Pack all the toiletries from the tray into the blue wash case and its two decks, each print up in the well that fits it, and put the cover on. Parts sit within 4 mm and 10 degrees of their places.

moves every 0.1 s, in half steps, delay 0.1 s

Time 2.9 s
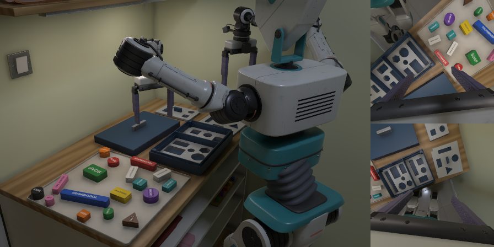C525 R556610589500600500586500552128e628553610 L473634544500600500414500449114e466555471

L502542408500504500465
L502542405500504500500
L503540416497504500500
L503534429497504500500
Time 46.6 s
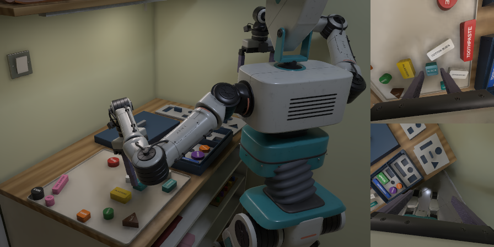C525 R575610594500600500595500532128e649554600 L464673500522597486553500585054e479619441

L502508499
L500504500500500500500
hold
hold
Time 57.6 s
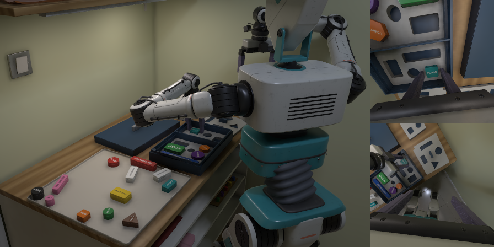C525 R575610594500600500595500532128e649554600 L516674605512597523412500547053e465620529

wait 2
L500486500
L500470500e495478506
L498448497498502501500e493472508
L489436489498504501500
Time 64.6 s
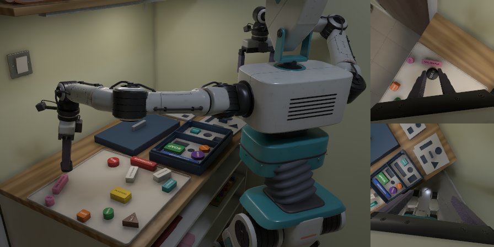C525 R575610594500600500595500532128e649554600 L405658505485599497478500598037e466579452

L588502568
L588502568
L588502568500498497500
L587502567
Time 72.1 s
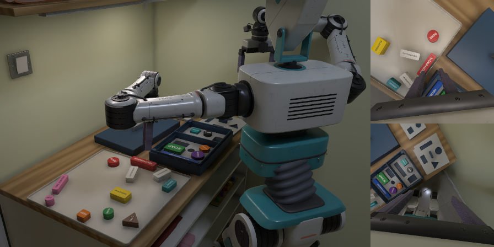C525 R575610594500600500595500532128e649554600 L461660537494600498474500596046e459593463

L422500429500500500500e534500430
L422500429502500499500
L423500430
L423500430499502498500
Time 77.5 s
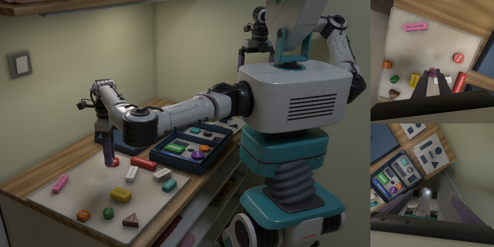C525 R575610594500600500595500532128e649554600 L439658509500600500507500600027e473592442

L586500565502514499500
L586500565500514497500
L585502563500514497500e464510545
L585502563502516499500
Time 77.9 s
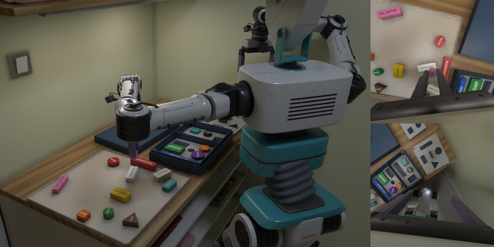C525 R575610594500600500595500533128e649553600 L461658525500600500519500598027e466592450

L585500563502516499500
L585500563499514498500
L585500563499514498500
L585500563502514499500
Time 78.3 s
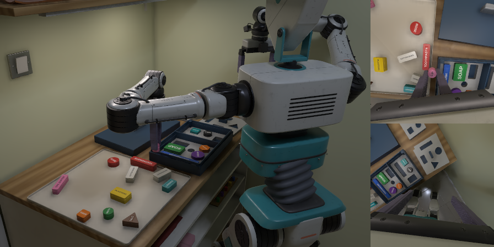C525 R575610594500600500595500532128e649553600 L480658539500600499530501595027e457593468

L585500563502514499500
L585500563502514499500
L583500562502514499500
L578504558502514499500e499500617
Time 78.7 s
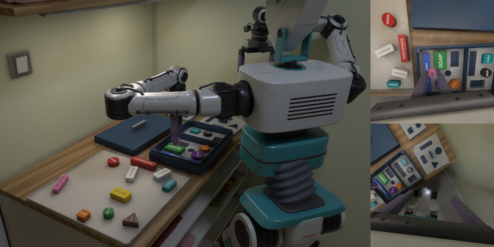C525 R575610594500600500595500532128e649553600 L497658551500600500539500592027e452595487

L569508553502514499500e507500601
L545514536502510499500
L521520517
L506514505500502497500
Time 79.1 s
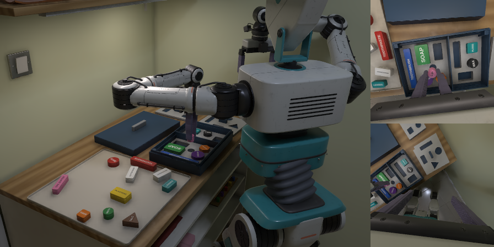C525 R575610594500600500595500532128e649553600 L510661561500600500547500588027e454596510

hold
hold
L499512498500500503500
L499524498
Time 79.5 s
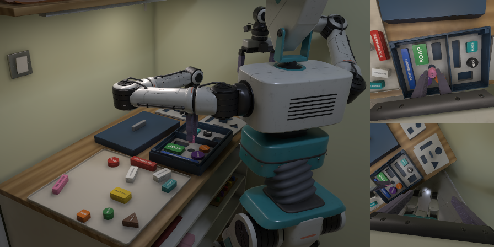C525 R575610594500600500595500532128e649553600 L510662561501600500548499588027e454596510

L499530498
L499532498
L500528500
L500524500
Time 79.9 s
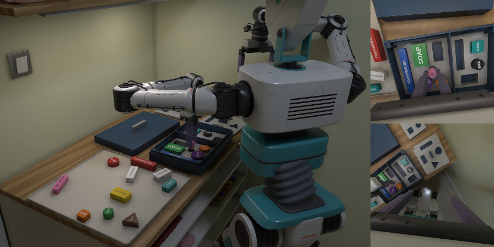C525 R575610594500600500595500532128e649554600 L510669561500600500548500588027e454599510

L500520500
L500520500
L500518500
L500514500
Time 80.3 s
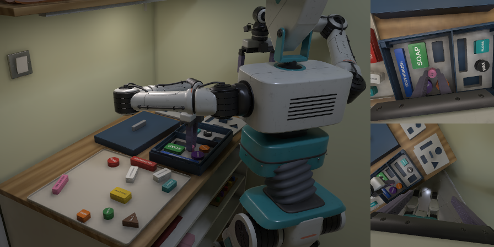C525 R575610594500600500595500532128e649554600 L510674561500600500548500588027e454601510

hold
L500502500
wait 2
L500500500500500500515
hold
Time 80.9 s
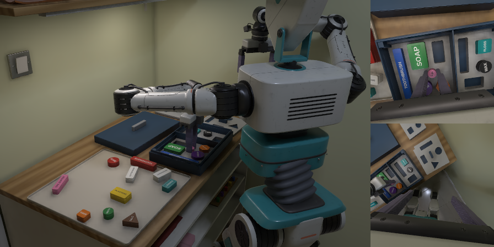C525 R575610594500600500595500532128e649554600 L510675561500600500548500588027e454602510

hold
hold
hold
hold
L500488500
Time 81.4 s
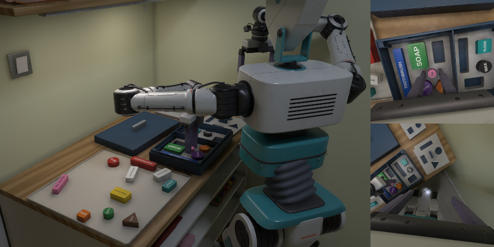C525 R575610594500600500595500532128e649554600 L510675561500600500548500588042e454602510

L499474498
L489458493
L475446487
L451454472
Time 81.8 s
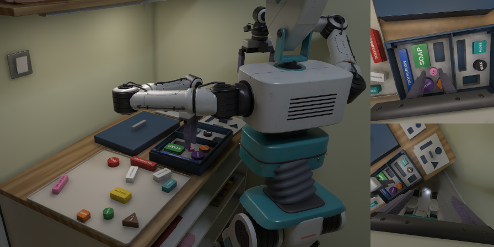C525 R575610594500600500595500532128e649554600 L508668560500600500548500588042e454600509

L430472458
L419486451
L416496451
L416500451
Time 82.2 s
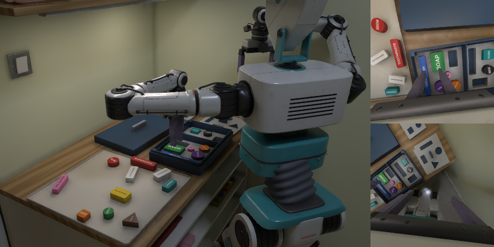C525 R575610594500600500595500532128e649554600 L490662550500600501548499588042e453595483

L415502452
L415502452
L419506454
L430520458
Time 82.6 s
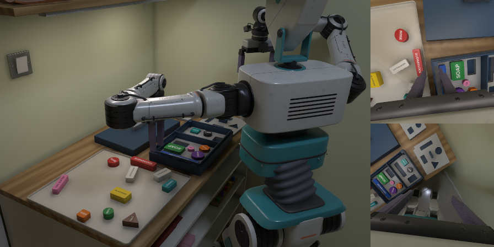C525 R575610594500600500595500532128e649554600 L473663540500600500548499588042e457593468

L443532466e516500462
L464532480e508504481
L485524494
L496514498
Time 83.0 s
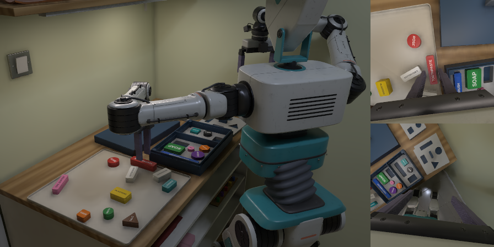C525 R575610594500600500595500532128e649554599 L462669534500600500548500588042e460592460

hold
hold
hold
L503508500
L504518502
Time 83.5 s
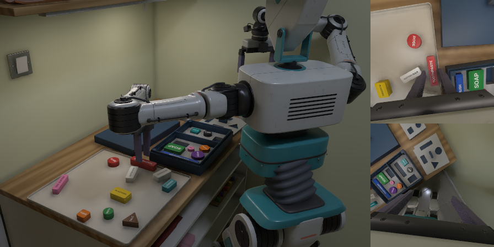C525 R575610594500600500595500532128e649554600 L462670534500600500548500588042e460592460

L503522500
L500520500
L500514500
L501508502
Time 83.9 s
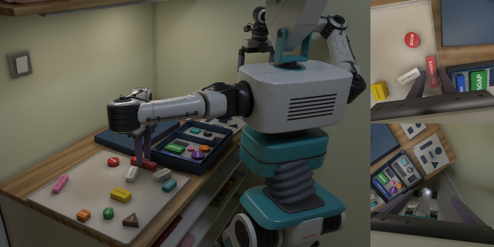C525 R575610594500600500595500532128e649554600 L463674534500600500548500588042e460592460

L500504500
hold
hold
hold
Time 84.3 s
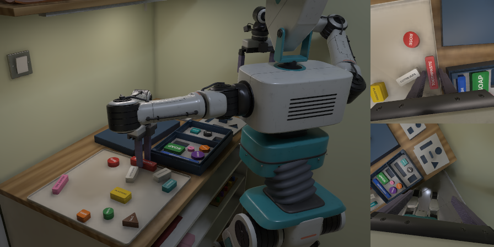C525 R575610594500600500595500532128e649554600 L463675534500600500548500588042e460592461

L500500500500498500483
hold
hold
hold
hold
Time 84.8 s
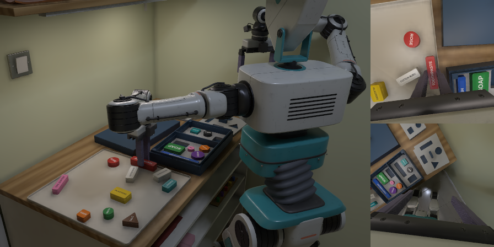C525 R575610594500600500595500532128e649554600 L463675534500600500547500588027e460592461

hold
L500500500500500500496
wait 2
L500486500
L500470500
L501446502
L502428503
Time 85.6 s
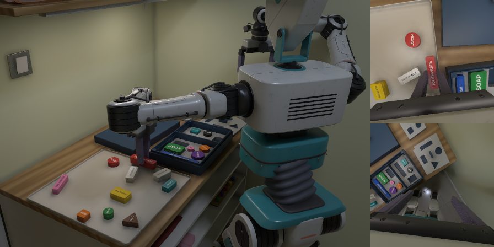C525 R575610594500600500595500532128e649554600 L463671534500600500547500588027e460592460

L514432515
L529448531
L550470555
L565490571
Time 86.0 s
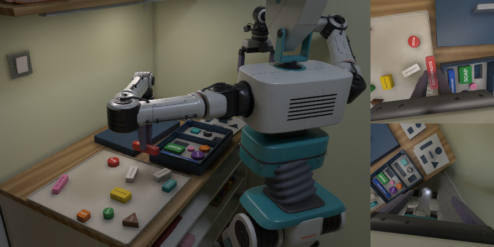C525 R575610594500600500595500532128e649554600 L466658538500600500547500588027e459592463

L570498577
L570500577e477506607
L570500577e485500611
L570500577
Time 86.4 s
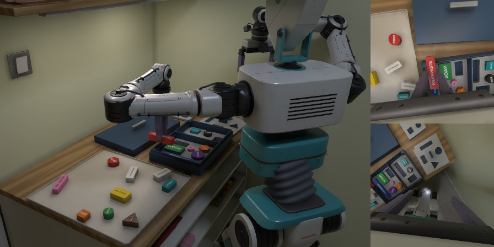C525 R575610594500600500595500533128e649553600 L481657554499600500547501588027e453594485

L570500577
L572500576
L572500576
L570502577
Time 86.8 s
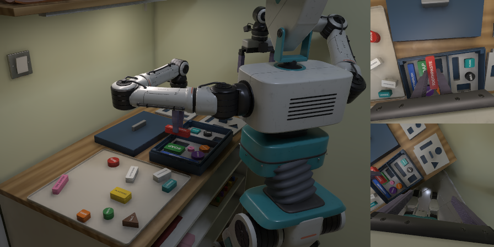C525 R575610594500600500595500532128e649553600 L497657571499600499547501588027e454595511

L565508571e534500590
L557516560e534502573
L536522540e522504544
L515524519e512510519
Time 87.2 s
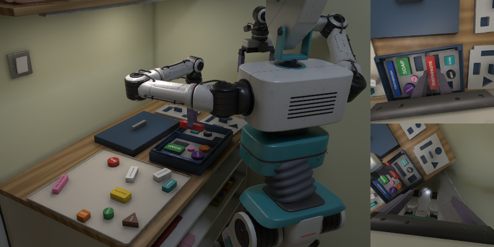C525 R575610594500600500595500532128e649554600 L513659587500600499547501588027e463596533

Re500500500 L504512505
L500504500
hold
hold
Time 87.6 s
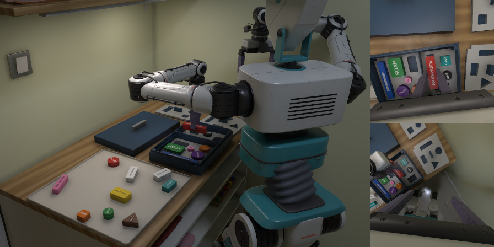C525 R575610594500600500595500532128e649554600 L514662589500600500547500588027e463598534

L499512498
L499524498500502500500
L499530498e499504498
L499532498
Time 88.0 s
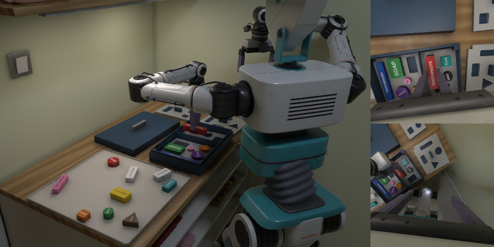C525 R575610594500600500595500532128e649554600 L514664589500600500547500588027e463599533

L499526498
L500522500
L498522501
L500520500
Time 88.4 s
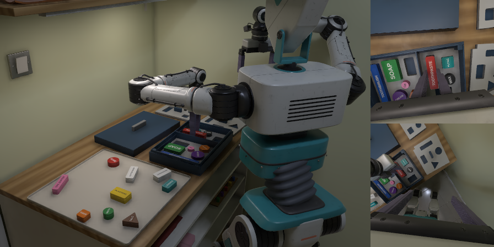C525 R575610594500600500595500533128e649554599 L514671589500600500548500588027e463602533

L500518500
L500514500
L500508500
hold
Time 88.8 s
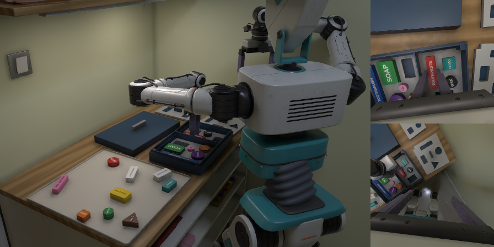C525 R575610594500600500595500532128e649554599 L514675589500600500548500588027e463603533

hold
L500500500498500501516
hold
L500500500500500500500
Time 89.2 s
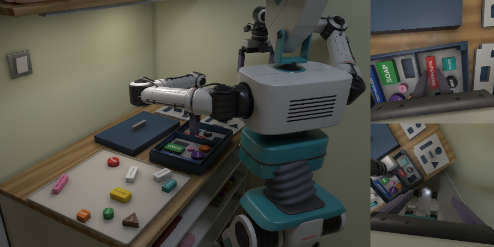C525 R575610594500600500595500532128e649554599 L514675589499600500548501588027e463603534

hold
hold
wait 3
L500488500
L500472500
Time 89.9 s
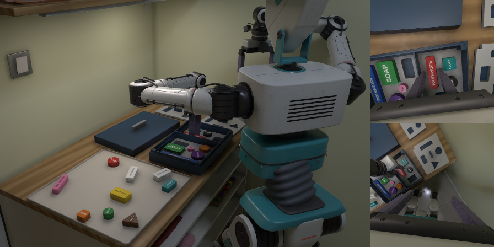C525 R575610594500600500595500532128e649554599 L514675589499600500548500588043e463603533

L500452497502496499500
L495442491502490499500
L485452468502480496500
L479470443504472495500
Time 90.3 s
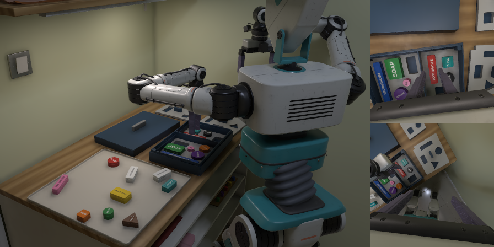C525 R575610594500600500595500532128e649554599 L513665588500600501544499590043e462599532

L472486431504466495500
L470496425502466493500
L470502425502466493500
L470502425502466493500
